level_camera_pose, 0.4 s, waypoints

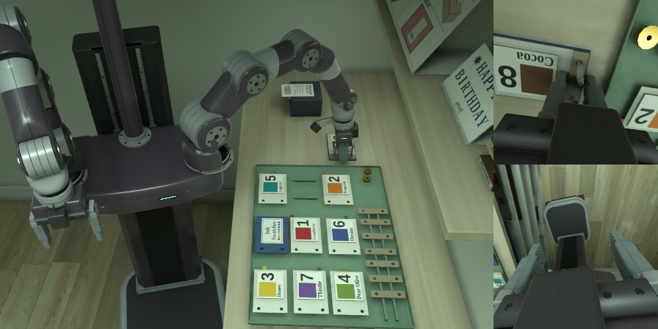R -382 813 655, 0 100 0, -98 0 -18, 94. L 284 1103 1210, 10 100 -1, -6 0 -100, 28. Base. Camera 1122, -2 69 73, 100 3 0
R404703414500600500402500482094 L571776553510600499494500400028 B500500500

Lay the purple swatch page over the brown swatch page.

L570759551509600499497500400028
